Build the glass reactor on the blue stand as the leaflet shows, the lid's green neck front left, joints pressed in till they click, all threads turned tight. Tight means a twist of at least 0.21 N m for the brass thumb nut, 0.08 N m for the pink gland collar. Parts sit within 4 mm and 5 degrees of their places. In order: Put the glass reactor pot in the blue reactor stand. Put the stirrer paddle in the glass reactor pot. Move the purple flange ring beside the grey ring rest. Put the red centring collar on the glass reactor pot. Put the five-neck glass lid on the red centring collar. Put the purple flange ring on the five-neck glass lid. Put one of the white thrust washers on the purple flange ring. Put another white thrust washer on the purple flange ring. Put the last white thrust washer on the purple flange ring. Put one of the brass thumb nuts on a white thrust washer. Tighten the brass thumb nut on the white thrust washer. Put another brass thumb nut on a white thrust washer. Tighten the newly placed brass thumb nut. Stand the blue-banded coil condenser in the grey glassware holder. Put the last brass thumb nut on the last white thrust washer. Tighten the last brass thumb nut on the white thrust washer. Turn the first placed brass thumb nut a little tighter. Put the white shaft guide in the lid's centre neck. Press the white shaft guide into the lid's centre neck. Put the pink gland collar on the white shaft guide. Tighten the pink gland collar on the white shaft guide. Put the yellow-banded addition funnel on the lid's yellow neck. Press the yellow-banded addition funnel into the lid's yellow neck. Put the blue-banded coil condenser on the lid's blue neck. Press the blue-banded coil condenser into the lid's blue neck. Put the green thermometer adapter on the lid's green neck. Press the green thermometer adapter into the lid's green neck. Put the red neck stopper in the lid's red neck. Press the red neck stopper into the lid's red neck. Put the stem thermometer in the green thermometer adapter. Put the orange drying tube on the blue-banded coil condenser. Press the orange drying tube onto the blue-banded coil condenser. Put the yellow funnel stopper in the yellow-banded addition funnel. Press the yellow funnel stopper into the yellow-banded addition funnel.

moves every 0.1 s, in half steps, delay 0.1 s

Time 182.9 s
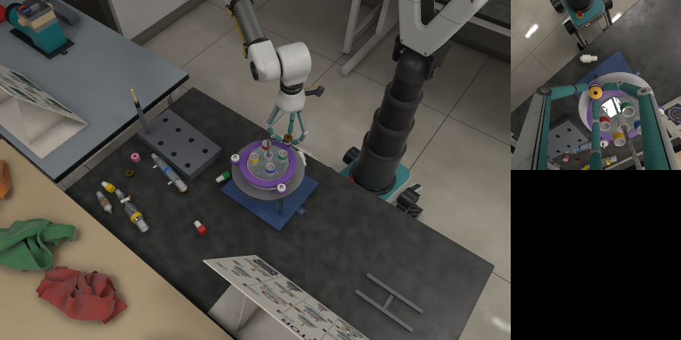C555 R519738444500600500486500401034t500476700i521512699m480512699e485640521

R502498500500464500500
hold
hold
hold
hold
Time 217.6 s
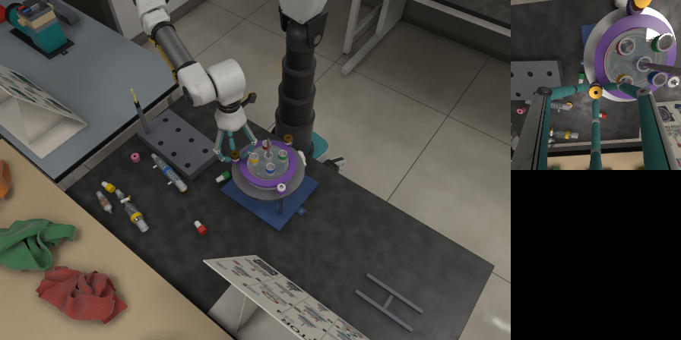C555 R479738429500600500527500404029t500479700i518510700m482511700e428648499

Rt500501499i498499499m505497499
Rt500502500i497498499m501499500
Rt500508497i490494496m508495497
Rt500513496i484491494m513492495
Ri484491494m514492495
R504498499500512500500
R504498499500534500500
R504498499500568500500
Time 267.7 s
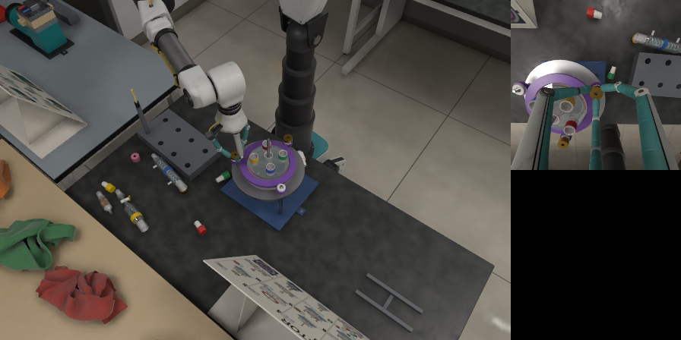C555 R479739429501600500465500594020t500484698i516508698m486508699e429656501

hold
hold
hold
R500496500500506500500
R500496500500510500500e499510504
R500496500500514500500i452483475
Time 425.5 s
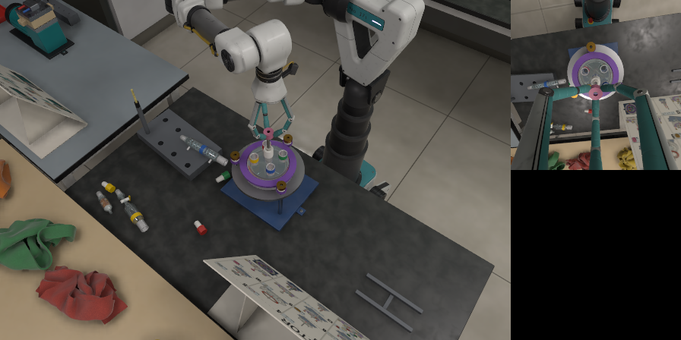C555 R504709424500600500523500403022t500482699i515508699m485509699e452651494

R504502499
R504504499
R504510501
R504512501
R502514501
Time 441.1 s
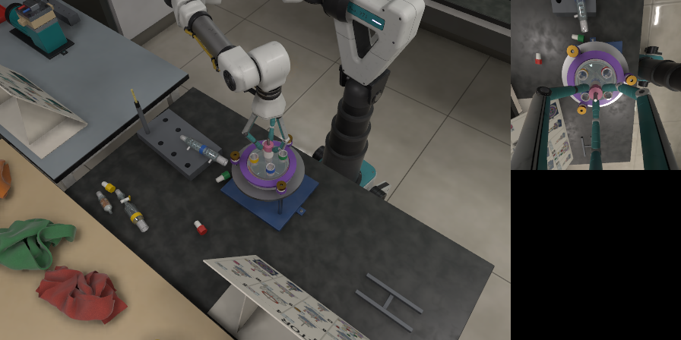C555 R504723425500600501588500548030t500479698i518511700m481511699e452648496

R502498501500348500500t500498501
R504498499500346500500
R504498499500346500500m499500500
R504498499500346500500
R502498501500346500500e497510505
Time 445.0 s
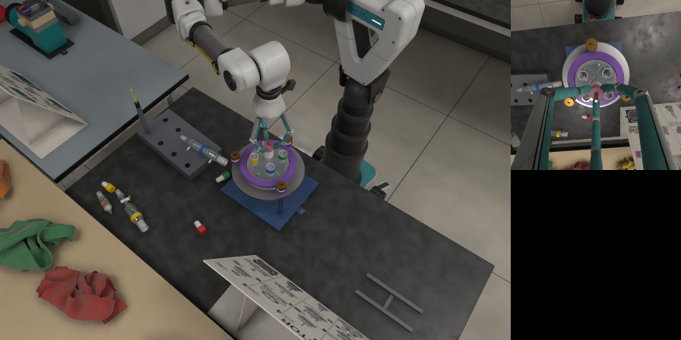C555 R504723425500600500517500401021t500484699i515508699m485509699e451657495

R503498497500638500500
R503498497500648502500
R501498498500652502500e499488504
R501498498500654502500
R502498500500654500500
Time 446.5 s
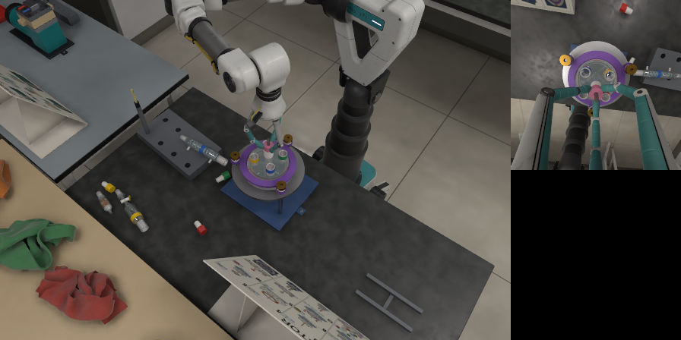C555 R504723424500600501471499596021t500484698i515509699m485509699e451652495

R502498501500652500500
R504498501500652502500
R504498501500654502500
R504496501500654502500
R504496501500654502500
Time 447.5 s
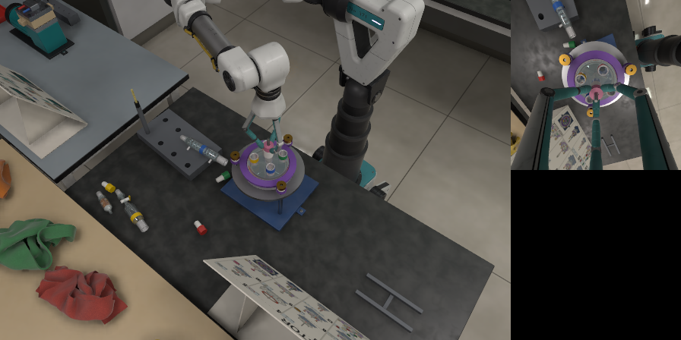C555 R504723425500600500598500478021t500484698i515508699m485509699e452645496

R504498499500604500500
R504496499500566500500
R504496499500536500500
Ri473489489m524486489
hold
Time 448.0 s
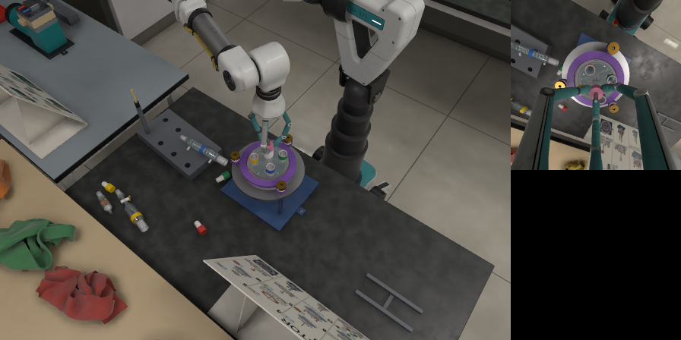C555 R504723425500600500570500429021t500484698i515508699m485509699e452643496

hold
R503498497m525488490
R503498497500496500500t500513496i480491492m520491493
R503498497500476500500t500504499i493497498m507497498
R503498497500450500500t500499500i501500500m499500500
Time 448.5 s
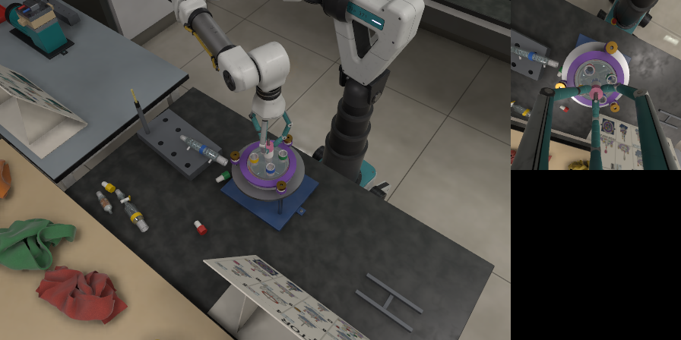C555 R504723425500600500570500429022t500484699i515509699m484509699e452643496

R503498497500414500500t500499500i501501500m499501500
R504498499500384500500t500499500i501501500m498501500
R502498500500362500500t500499500i501501500m498502500e495516505
R502498500500354500500t500497500i503502500m497502500
R502498500500350500500t500498499
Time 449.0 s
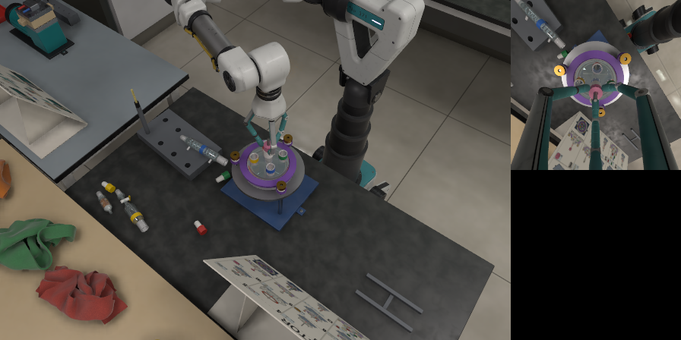C555 R504723425500600500599500487028t500480699i517511700m481510699e452646496

R502498500500350500500
R502498500500348500500t500499500i502500500
R504498501500348500500m500501500e497514503
R504500501500348500500t500499501
R504498499500348500500t500499501
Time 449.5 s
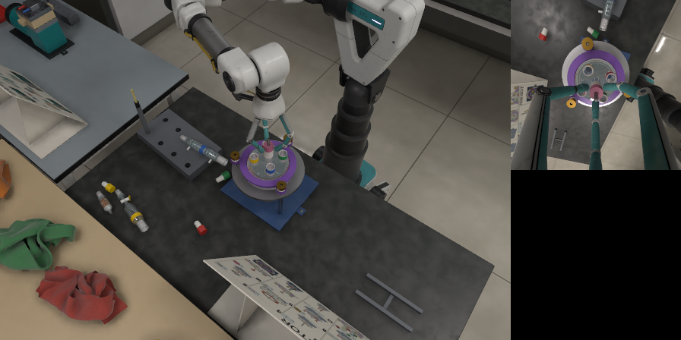C555 R504723425500600501563499578034t500477699i521512700m480511699e452649495

R502498500500348500500
R502498500500348500500
R502498501500348500500e496512507
R504498501500352498500
R504498499500372498500
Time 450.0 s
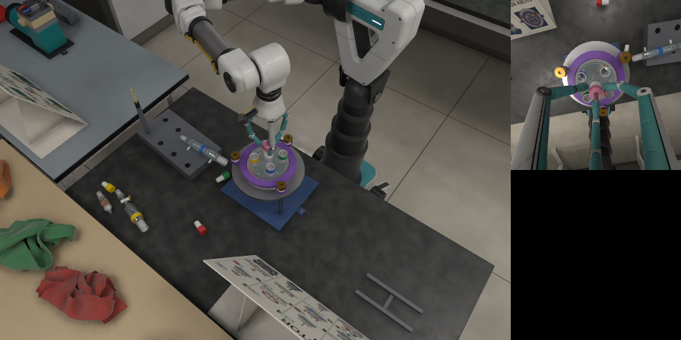C555 R504723425500600501466499594034t500476700i521512700m480512699e451652495

R504498499500398500500
R502498500500434500500
hold
hold
hold
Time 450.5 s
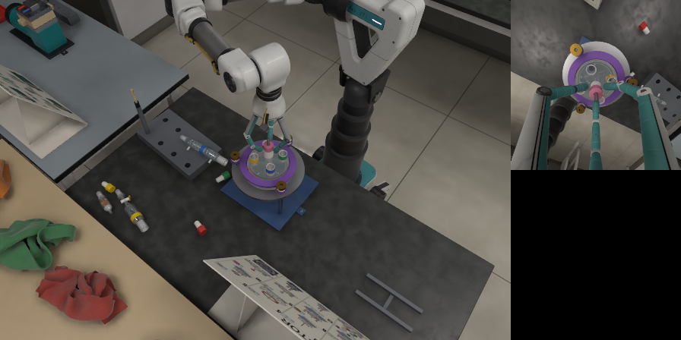C555 R504723425500600501421500561034t500476700i521512700m480512699e451653495

hold
hold
Rt500503500i497498500m502499500
Rt500505500i495497500m504497500
Rt500505500
Rt500505500i495497500m504497500
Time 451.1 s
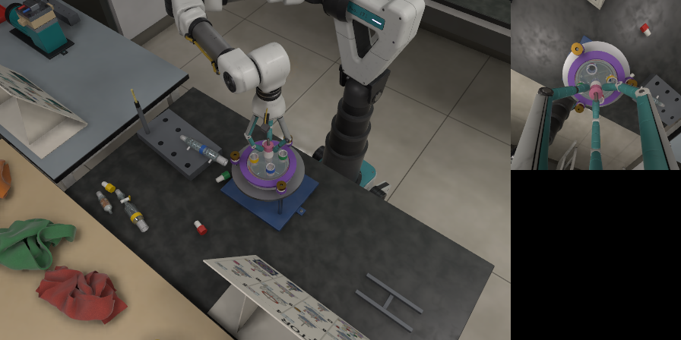C555 R504723425500600501420500561026t500481700i517509700m483510700e451653495

Rt500501500i499500500m501500500
Rt500507498i490495497m509495497
Rt500514495i481490492m518490493
Rt500520492i474485488m525485489
R502498501500504500500i475486489m524486490
R502498501500522500500i476487490
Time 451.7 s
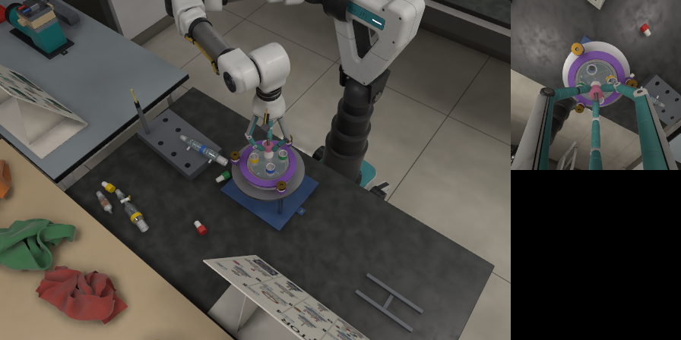C555 R504723424500600501421500561021t500484698i515508699m484509699e451653495

R502500501500546500500t500517494
R502500501500582500500m524486490
R502498501500612500500e498488509
R502498501500630500500
R502500501500640500500
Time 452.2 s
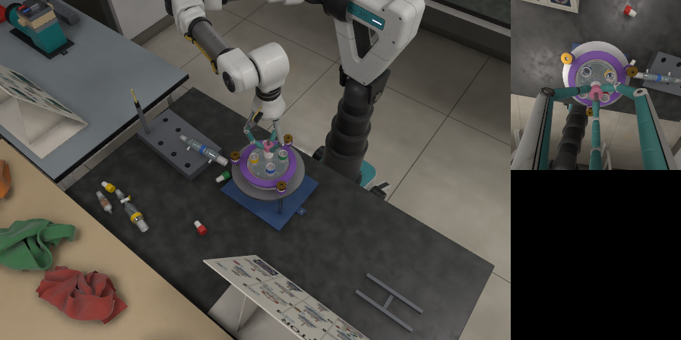C555 R504723424501600500463500593021t500484698i515508699m485509699e451652496

R504498501500644500500
R504500501500646500500
R504500501500646500500
R504500501500642500500i475488490e501488504
R504498501500622500500
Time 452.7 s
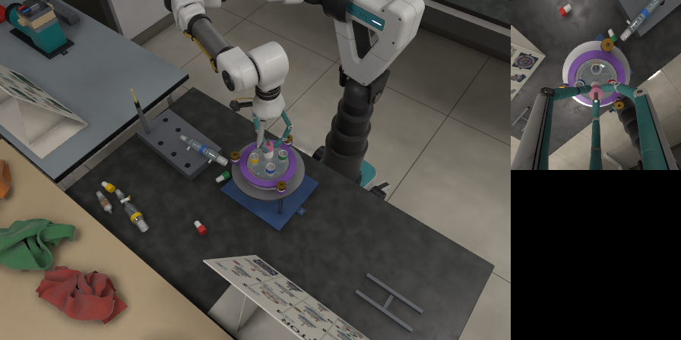C555 R504724425501600499557500582021t500484698i515508699m485509699e451650497

R504498499502598500500
R504498499502564500500
hold
R504500499500514500500
Ri474489489m523484490
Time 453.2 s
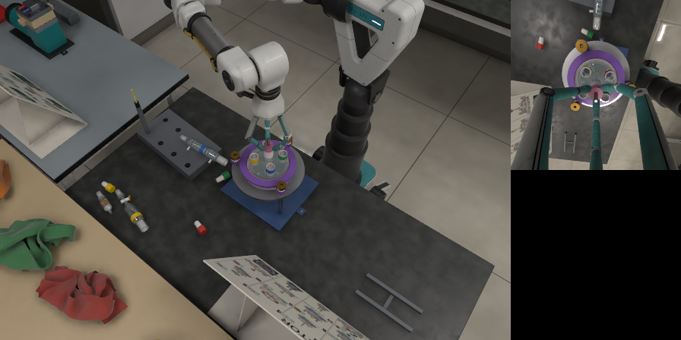C555 R503723425501600500587500550021t500484698i516508699m485510699e451648497

hold
hold
R504498499500504500500t500518494i472488488m524483489
R504498499500508500500t500519494i470488488m526483488
R504498499500510500500i470488487
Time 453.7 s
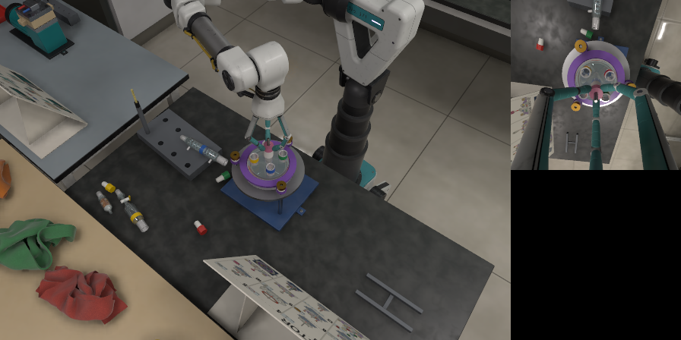C555 R503723425501600499588500548021t500484698i515508699m485509699e451648497

R504500499500512500500m526482488
R506500499500512500500
R506500499500512500500
R506500499500510500500
hold
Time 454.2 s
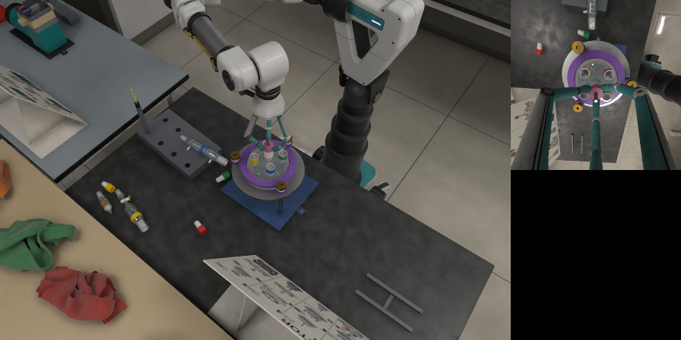C555 R504723425501600499591500541021t500484698i515508699m485509699e451648497

hold
hold
hold
R504498499500504500500i469489487
R504498499500508500500
R504500499500512500500
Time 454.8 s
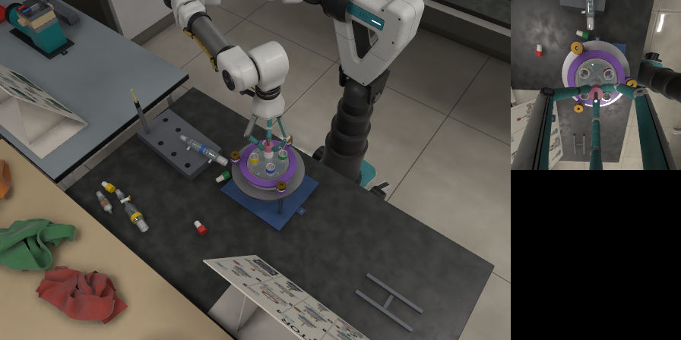C555 R504723425501600499592500539021t500484698i515508699m485509699e451648497

R504500499500512500500
R504500499500512500500
R504500499500512500500
R504500499500510500500
Ri469490487m525481488
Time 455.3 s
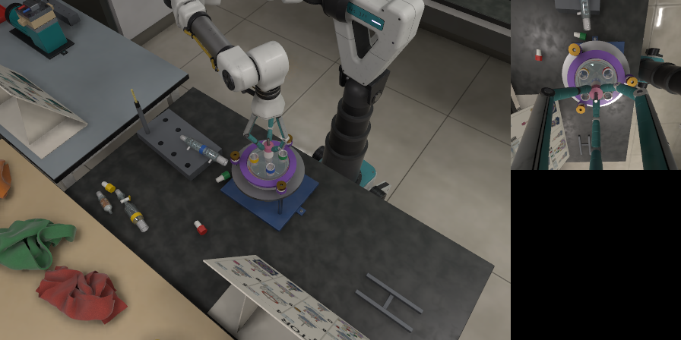C555 R504723425501600499595500531021t500484698i515508699m485510699e451648497

hold
hold
hold
R506498499500506500500t500521493i466489485m528479486
R506498499500510500500i465488484m528479485
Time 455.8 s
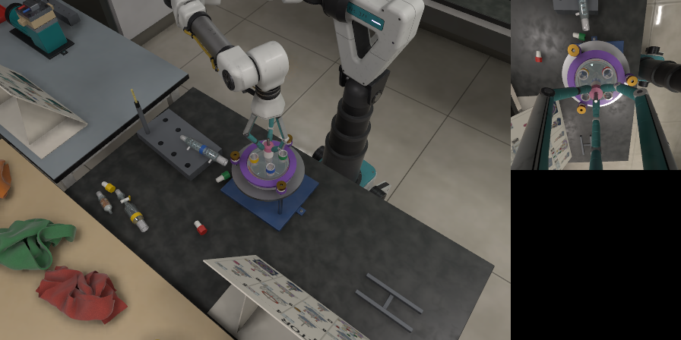C555 R504723425501600499595500530021t500484698i515508699m485509699e451648497

R506500499500514500500
R504500499500514500500
R504500499500516500500
R504500499500516500500
R504500499500516500500
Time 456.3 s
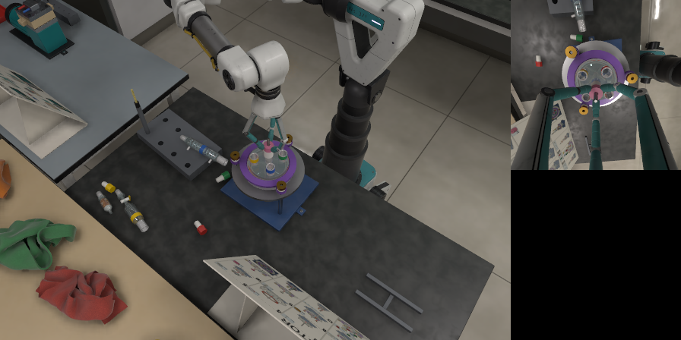C555 R504723425501600499598500521021t500484698i515508699m485509699e451648497

R504500499500516500500
R504498499500516500500
R504498499500516500500
Ri464489484
hold
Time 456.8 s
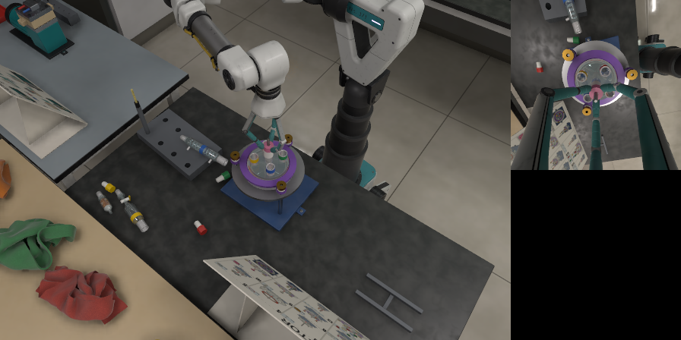C555 R504723425500600499599500511021t500484698i515508699m486509699e451647497

hold
R504500499
hold
Ri467485485m527479486
Rt500516494i475489489m521484490
Rt500506498i491496497m507494497
Rt500499500i500501500m499500500
Rt500499500i500502500m499501500
Rt500498500i500502500m498500500
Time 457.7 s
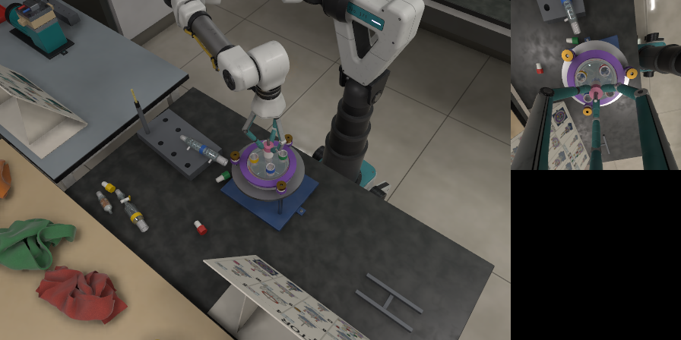C555 R504723425501600499599500510026t500481699i516511699m484511699e451647497

Rt500498500i500502500m498500500
Rt500497500i502502500m496501500
Rt500497500m498501500
Ri503501500m498501500
Ri503500500m499501500
Rt500499501
Rm499501501
Ri501499500
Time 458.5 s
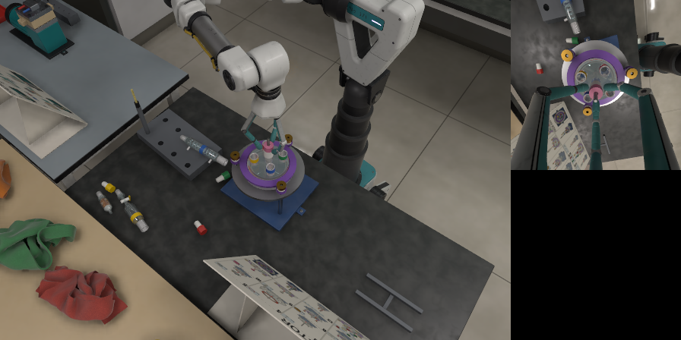C555 R504724425501600499599500510035t500476700i521512700m479512700e451648497

Rt500499500m499500500
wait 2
R504490499
R504482499e501486504
R504466499
R502452501
R502438501
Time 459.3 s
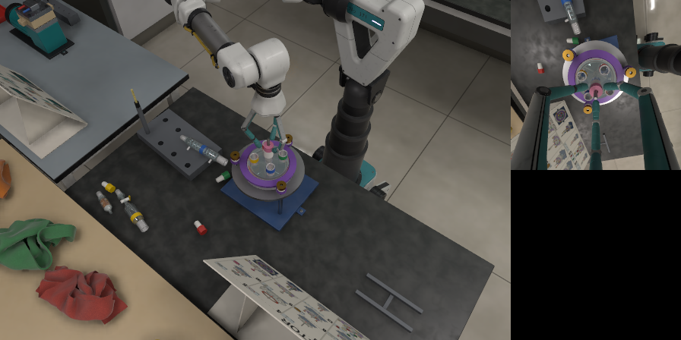C555 R504720425501600499599500510036t500475700i521512700m479512699e452645497

R502432501
R502438501
R504454499
R504470499
hold
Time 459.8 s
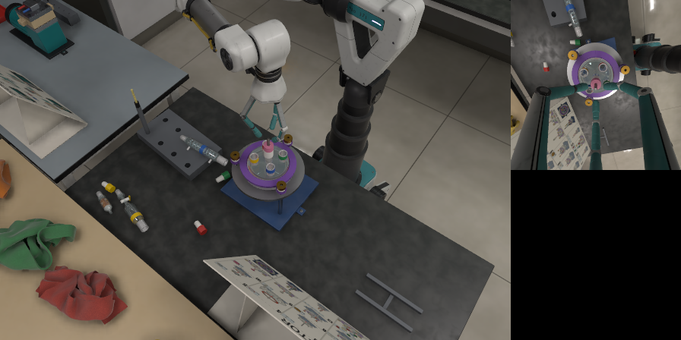C555 R504709425501600499599500510036t500475700i521512700m479512699e453640498

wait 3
R502498500
hold
R502496500e497506505
Re499508502
Re498516500
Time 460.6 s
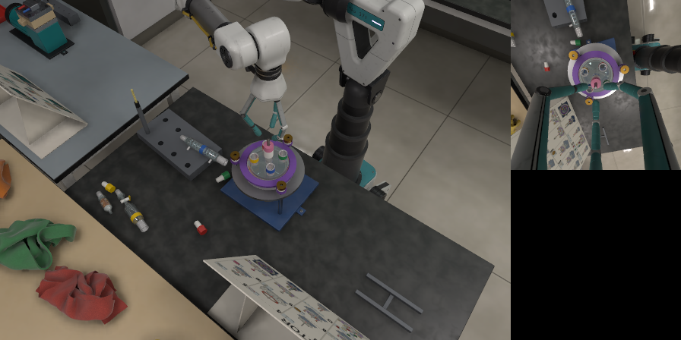C555 R504708425501600499599500510036t500475700i521512700m479512699e453640498

Re496522501
Re496526499
Re496526499
R504496501e495530497
Re495534495
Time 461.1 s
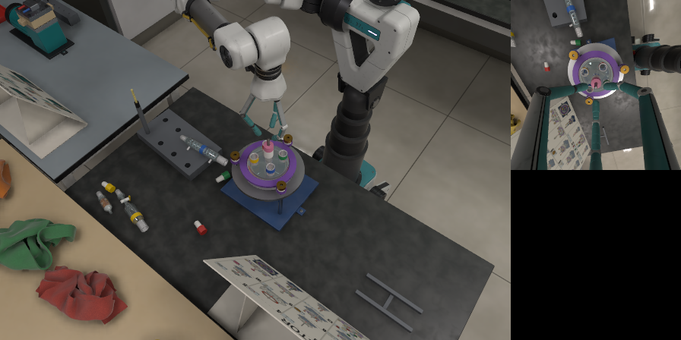C555 R504708425501600499599500510036t500475700i521512700m479512699e452644497

Re494536493
Re494538491
Re493538489
Re493536489
Re494532491
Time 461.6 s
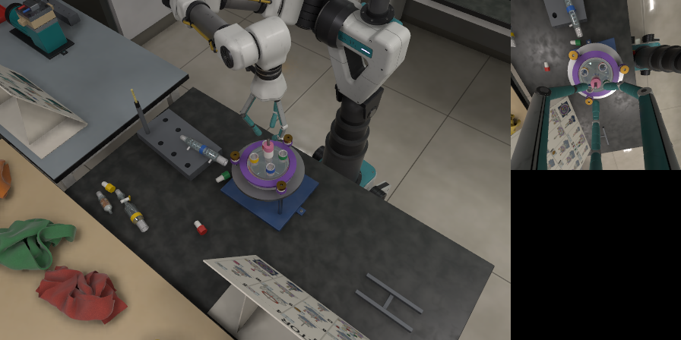C555 R504708425500600499599500510036t500475700i521512700m479512699e451651495

R504500499
Re493524496
R502500500
hold
hold
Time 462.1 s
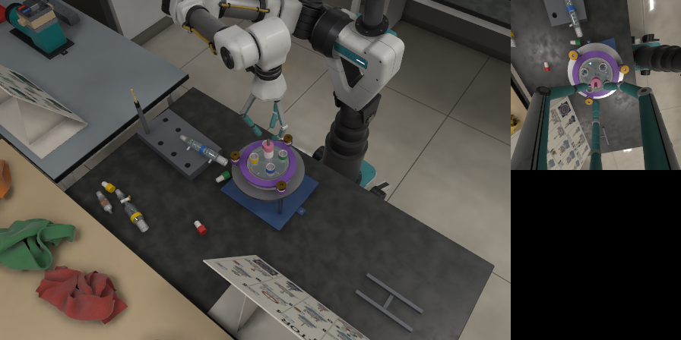C555 R504708425501600499599500510036t500475700i521512700m479512699e450654494

hold
hold
hold
R493506498502500501500t500501500i499500500
R480512495502498501500t500506498i492496498m507496498
R456526488505492503500t500502500i498499500m501499500
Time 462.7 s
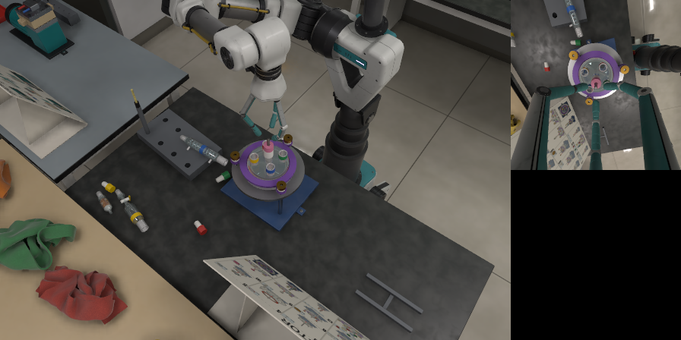C555 R503709425500600499599500510035t500476699i521512699m479512699e450655494

R430540482507488504500t500505499i494497498m505497499
R401556475508484506500t500511497i487492495m513492496
R379568470510480508500t500500501i502501501m499500501
R366576465511478510500m495503502
R359580465513476509500
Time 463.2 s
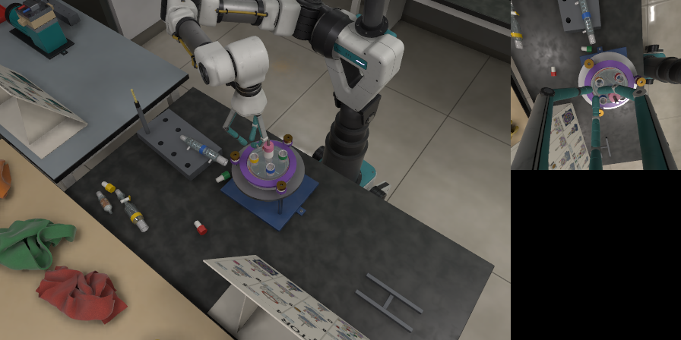C555 R486718421497600504598502520017t500483698i512507698m487507698e447662495

R357580465513476509500
R358580467515476509500t500499500
R358580467515476509500
R357580465515474509500
R357582465513474509500
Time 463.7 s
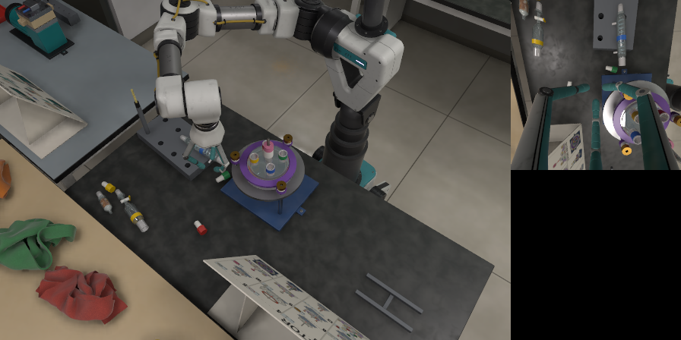C555 R457735414492599513593503535030t500479700i519511700m481511699e446671491

R357580463513476509500
R356582466515476509500
R357580463515476509500
R359580465514476507500
R364576466514476507500
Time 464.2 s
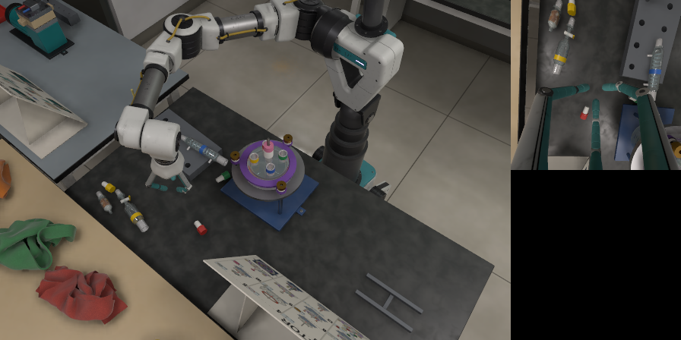C555 R428751408485597521586502551030t500479700i519511700m481511699e449678479

R377568471512480507500
R397558476510482506500
R428544483506486507500
R453534493
R475530500
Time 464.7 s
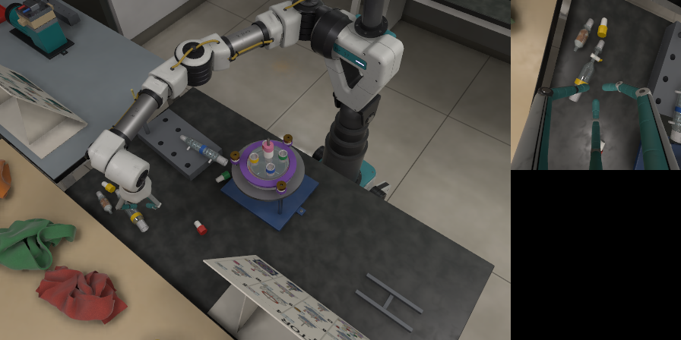C555 R406764403480594527579499561030t500479700i519511700m481511699e457686465

R487528505500498502500
R495520503
hold
hold
hold
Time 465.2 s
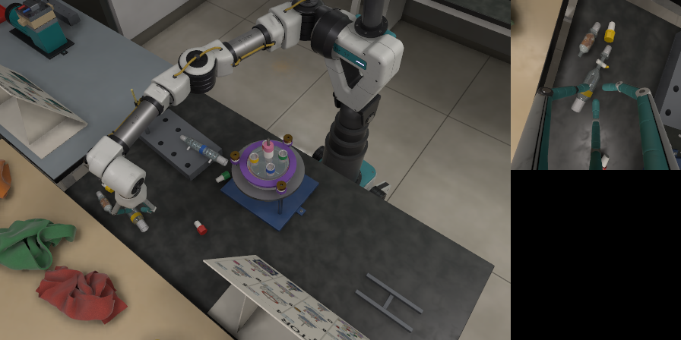C555 R403768403479594527578499562030t500479700i519511700m481511699e458689464

hold
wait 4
R505496503
hold
hold
hold
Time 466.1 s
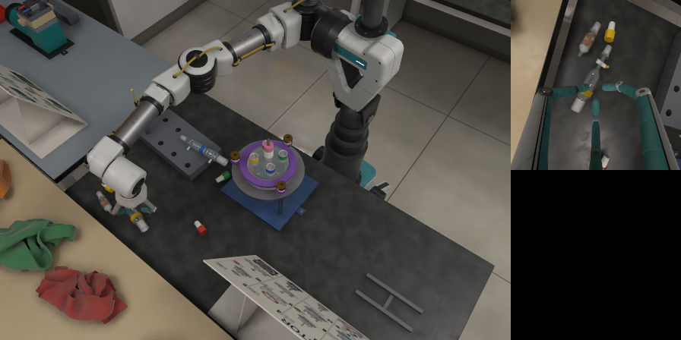C555 R403768404479594527578500562030t500479700i519511700m481511699e458689464

Rt500492500i499499500m501499500
Rt500491500
Rt500491500
Rt500491500
Rt500491500
Rt500491500
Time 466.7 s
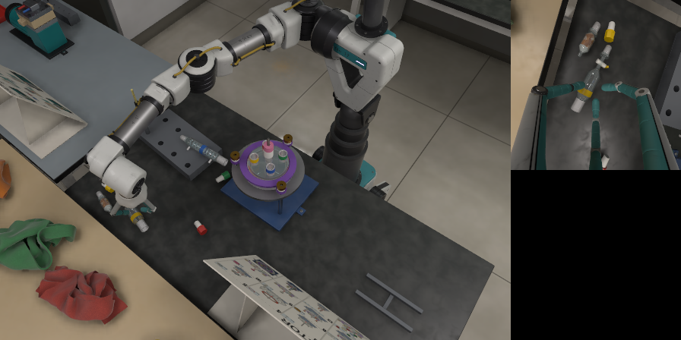C555 R403768404479594527578500562037t500465700i518510700m482510699e458689464

Rt500492500
hold
hold
hold
R503510503
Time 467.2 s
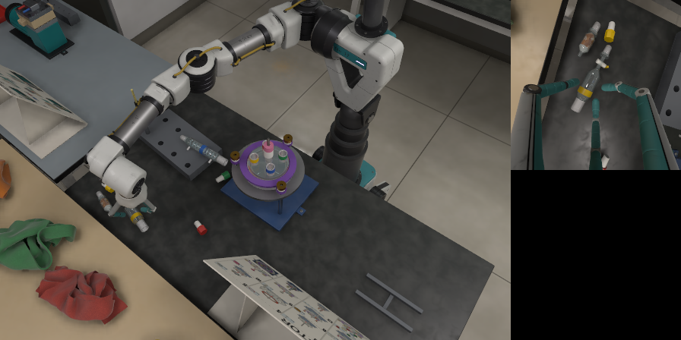C555 R403768404479594527578500562044t500456700i518510700m482510699e458689464

R499524506500500502500
R495538512
R493544514
R493540514
R497532511
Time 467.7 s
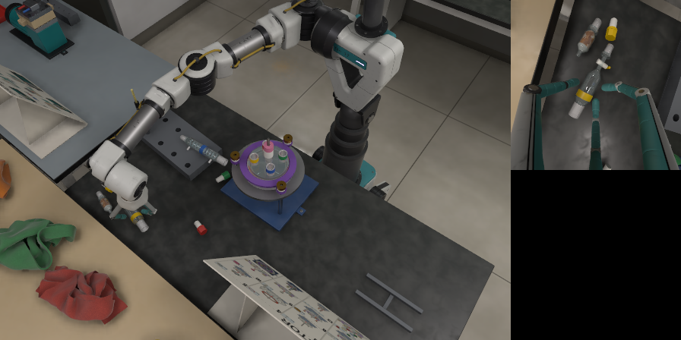C555 R401775405479594527579500562044t500456700i518510700m482510699e457692465

hold
R501506504
hold
hold
hold
Rt500511500
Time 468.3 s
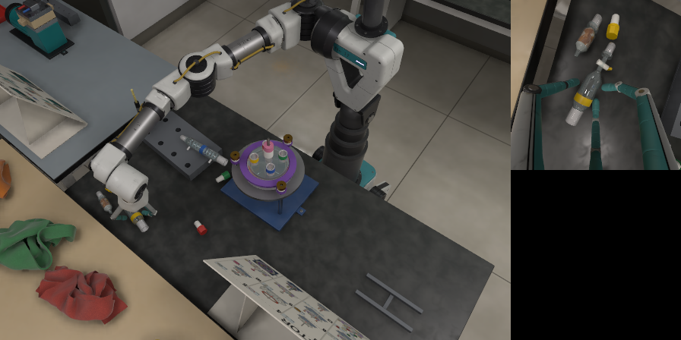C555 R401778406478594527578500562044t500456700i518510700m482510699e457694465

Rt500510500
Rt500509500
Rt500509500
Rt500509500
Rm501499500
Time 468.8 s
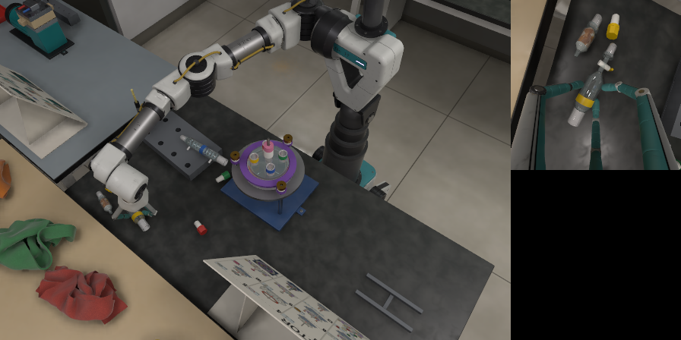C555 R401778406478594527578500562037t500467700i518511700m482511700e457694465

Ri499498500m501497500
Ri499496499m502495499
Ri498494499m502493499
Ri498493498m502492498
Ri498492498m503491498
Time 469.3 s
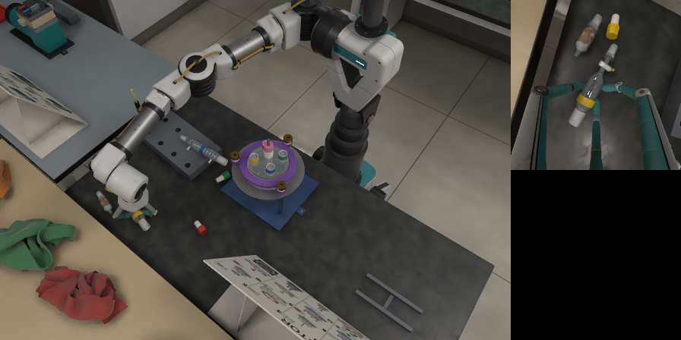C555 R401778406478594527578500562036t500468701i517510700m482510700e457694465

hold
hold
R504488501
R506478499
R507464496
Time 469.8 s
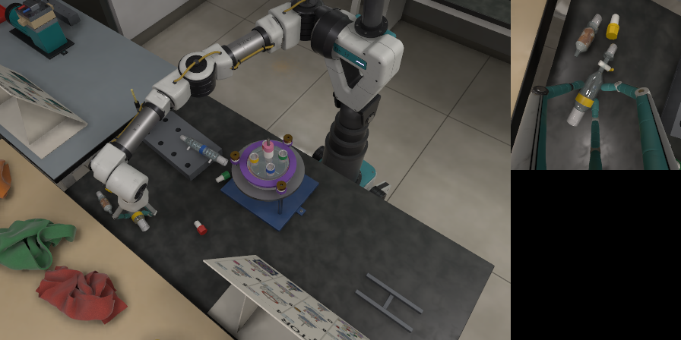C555 R401777406478594527579500562035t500466701i517508699m483508699e457693465

R509452496
R516446498499498496500
R526444504499496488500
R540436511497492480500
R551426514495488472500
